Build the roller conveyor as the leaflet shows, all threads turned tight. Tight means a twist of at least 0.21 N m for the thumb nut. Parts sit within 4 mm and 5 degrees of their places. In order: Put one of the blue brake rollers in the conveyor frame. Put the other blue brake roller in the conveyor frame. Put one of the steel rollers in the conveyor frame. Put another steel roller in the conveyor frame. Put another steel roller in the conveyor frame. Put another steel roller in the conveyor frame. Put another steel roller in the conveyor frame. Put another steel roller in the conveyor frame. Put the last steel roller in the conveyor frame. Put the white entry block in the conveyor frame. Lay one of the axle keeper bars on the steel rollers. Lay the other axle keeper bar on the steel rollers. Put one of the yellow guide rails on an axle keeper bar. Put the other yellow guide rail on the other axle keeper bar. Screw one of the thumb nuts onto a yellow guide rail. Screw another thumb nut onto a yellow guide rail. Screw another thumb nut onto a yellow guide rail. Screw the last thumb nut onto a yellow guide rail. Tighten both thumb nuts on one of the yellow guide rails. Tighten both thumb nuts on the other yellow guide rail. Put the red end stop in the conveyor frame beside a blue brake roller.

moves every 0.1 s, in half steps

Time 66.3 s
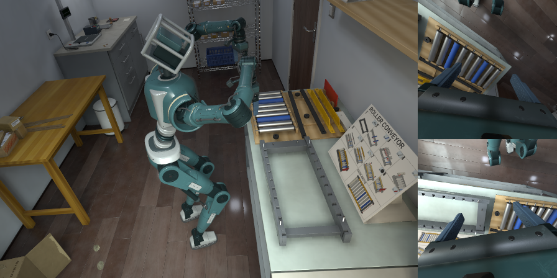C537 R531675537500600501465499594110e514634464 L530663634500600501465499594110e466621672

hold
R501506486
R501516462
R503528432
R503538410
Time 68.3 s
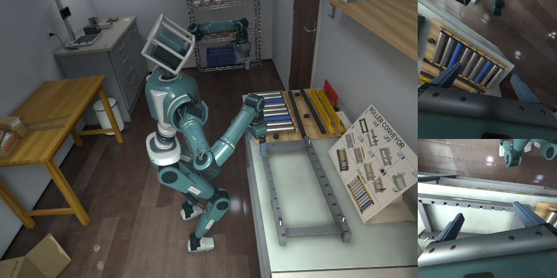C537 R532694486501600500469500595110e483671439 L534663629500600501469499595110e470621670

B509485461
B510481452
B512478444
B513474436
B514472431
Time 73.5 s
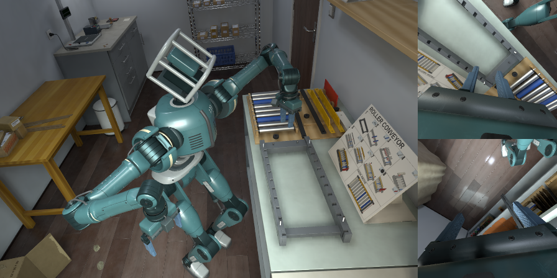C537 R448695383501600500560500580110e381671396 L567679502500600500455500589038e562630577

L502536587500428500500e475546582
L502536587502428500500
L500534587502428502500
L502536585500428502500
L504536585500428500500
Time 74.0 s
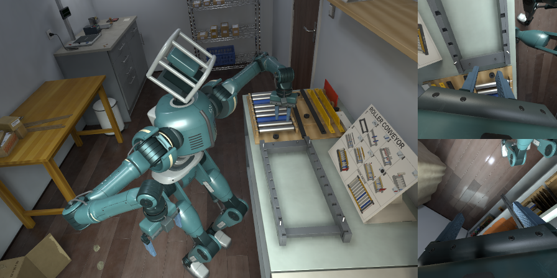C537 R448694383501600500560500580110e381671396 L568689527500600499407500536038e555647598

L502536585502428500500
L502534585502430500500
L502534587502428500500e442590548
L503536589502428502500e432574541
L503536589502428502500e426556538
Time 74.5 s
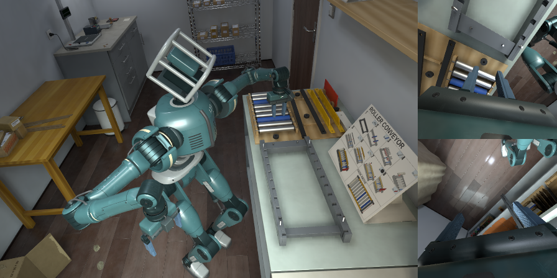C537 R448694383501600500560500580110e381671396 L568699550500600499404500472038e540671612

L504534587502428500500e420540538
L504534587502428500500e415522536
L504534587502428500500e415502532
L504536587502428500500e414486530
L504534585502428500500e419474525
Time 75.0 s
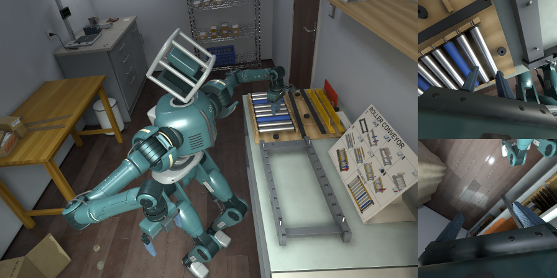C537 R448695383501600500560500580110e381671396 L569707571500600500437500422038e518676621

L502534587500428500500e424466518
L502534585500430500500e430456515
L502540575502438500500
L504542562502448500500
L502542540500466500500
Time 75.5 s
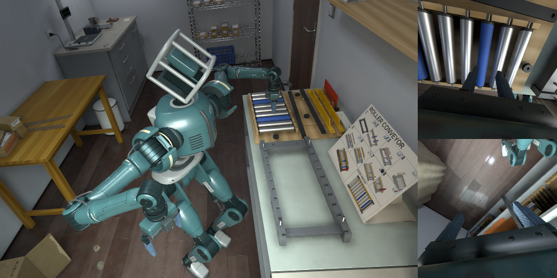C537 R448694383501600500560500580110e381671396 L570718593500600500495500400038e502669625

L500536520500482500500
L499522506
L500508502
hold
hold
hold
